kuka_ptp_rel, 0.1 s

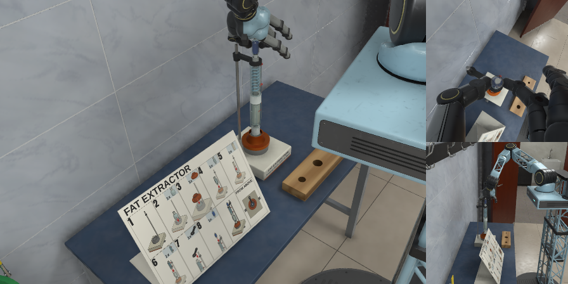R joints 66 70 72 137 69 -94 54, 531 -210 465, 16 -57 -80, -95 -31 3, 17, tips 0 -21 175, 30 94 176, 0 19 177, -30 95 176. Torso joints 835. Camera -6 755 1033, 46 -61 -65, -83 -55 -7

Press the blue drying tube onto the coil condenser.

GRIP(2.2)
